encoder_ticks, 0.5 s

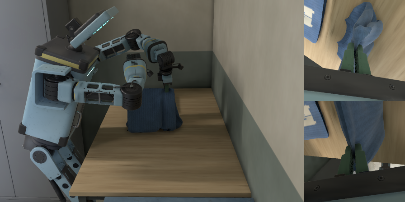R joints 101 7 -72 106 83 -85 97, 368 114 257, 0 40 -92, 0 -92 -40, 6. L joints 133 10 -115 78 105 -96 -111, 533 115 260, 0 39 -92, 15 -91 -39, 5. Torso joints 458. Base. Camera 529 -1630 831, -4 94 -34, 100 3 -3
3202,2123,1223,3256,2992,1080,3155,6,3557,2159,744,2934,3247,954,791,5,458,0,0,2048

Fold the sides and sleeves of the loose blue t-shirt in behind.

3203,2122,1223,3254,2993,1079,3155,4,3557,2160,744,2935,3247,955,790,3,458,0,0,2048
